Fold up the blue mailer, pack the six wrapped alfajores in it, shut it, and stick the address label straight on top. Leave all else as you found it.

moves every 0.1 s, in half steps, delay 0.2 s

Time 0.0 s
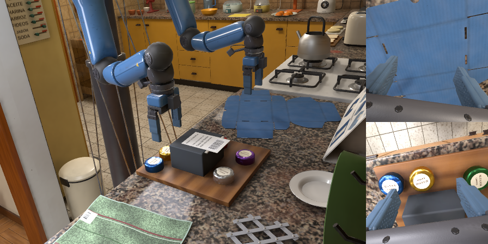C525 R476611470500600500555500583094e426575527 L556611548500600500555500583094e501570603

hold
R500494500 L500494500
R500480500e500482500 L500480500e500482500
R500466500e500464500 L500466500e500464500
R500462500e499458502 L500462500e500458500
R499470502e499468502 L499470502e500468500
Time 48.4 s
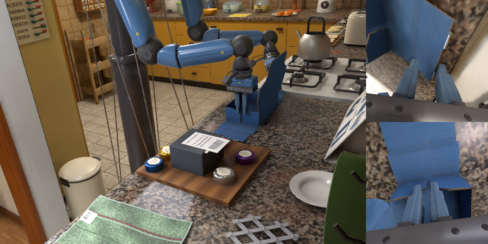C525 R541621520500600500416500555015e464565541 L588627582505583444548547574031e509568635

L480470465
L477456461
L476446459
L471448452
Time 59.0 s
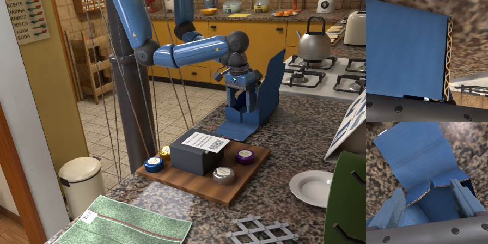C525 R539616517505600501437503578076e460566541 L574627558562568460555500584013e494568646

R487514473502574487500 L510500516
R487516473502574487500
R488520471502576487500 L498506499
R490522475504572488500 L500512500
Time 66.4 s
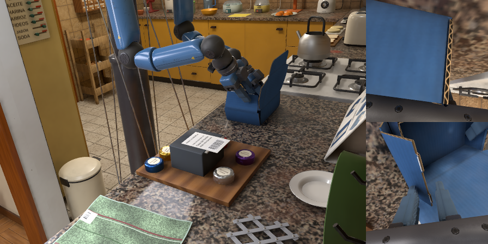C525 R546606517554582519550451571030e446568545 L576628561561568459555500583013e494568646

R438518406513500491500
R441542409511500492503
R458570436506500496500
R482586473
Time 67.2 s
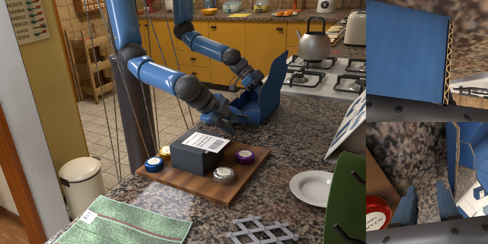C525 R531623495561574529545438564033e446568540 L576628561561568460556500583013e494568646

R537482550507500495500
R534474544513500491505
R531472540517500488500
R529472540518500487504
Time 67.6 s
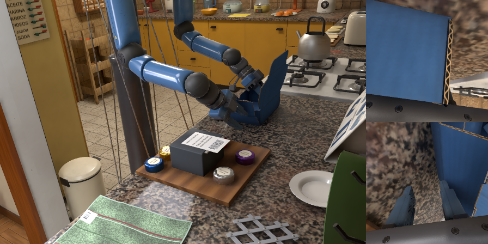C525 R539622506563571531543434562048e445568543 L576628561561568459556500583013e494568646

R530480542516500490500
R532492543510500494500
R528500537494502504500
R521504529475502514497
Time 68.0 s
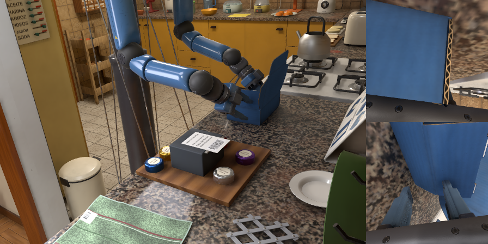C525 R545617515568562538538425554051e445568544 L576628561561568459556500583013e494568646

R516512522452504523500
R513516513439508527491
R509514505444512517500
R504512496454512502497
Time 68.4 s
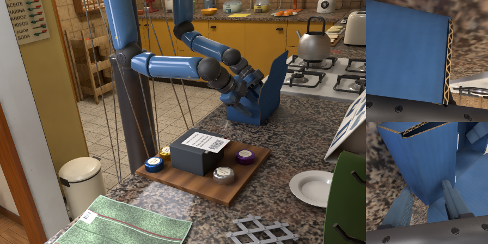C525 R549618521563574525545439565051e443568546 L576628561561568460555500583013e494568646

R500514491462510494500
R499516493466508492497
R500518496458506499500
R504520497451506504497
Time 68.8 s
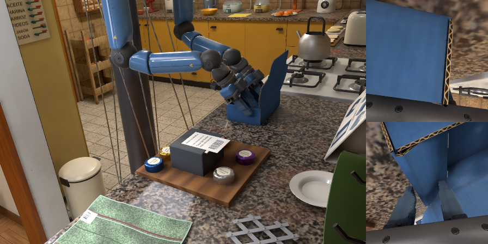C525 R550620522560580491554468578040e438568548 L576628561561568459555500583013e494568646

R504518497455504500500
R502518496469502495500
R500516496480500499497
R498514495489500504493
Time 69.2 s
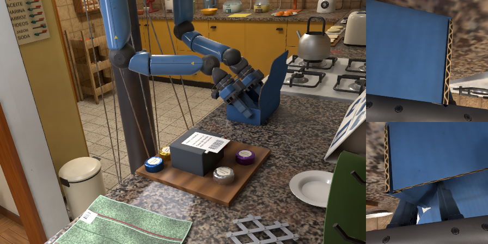C525 R550624521561569461557496582034e437568548 L576628561561568459555500583013e494568646

R498512495503500499500
R501510498511500492490
R500508496509502496493
R500508496504502500490
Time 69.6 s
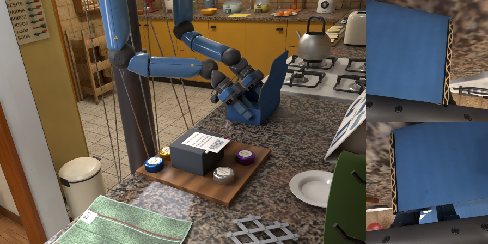C525 R550625521562567458557499582028e436568548 L576628561561568460555500583013e494568646

R498508495
R497506492499502502490
R497506492498502504490
R496504491
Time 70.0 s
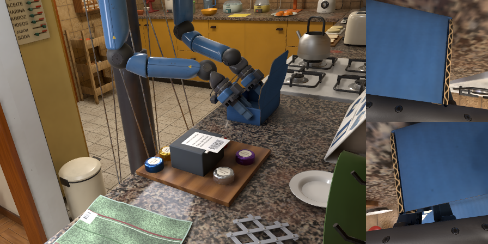C525 R550625520564566461556494582022e435568548 L576628561561568460555500583013e494568646

R496504491499504506491
R497504492496504507491
R499504493490502511492
R499506493486502515492
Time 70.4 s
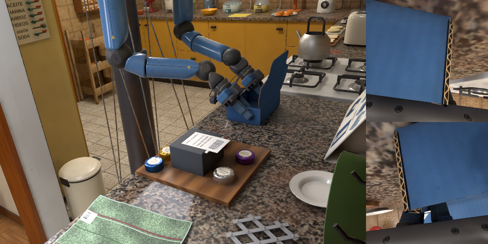C525 R549625520565565462556492583016e434568548 L576628561561568459555500583013e494568646

R497506492487502513492
R499508493
hold
hold
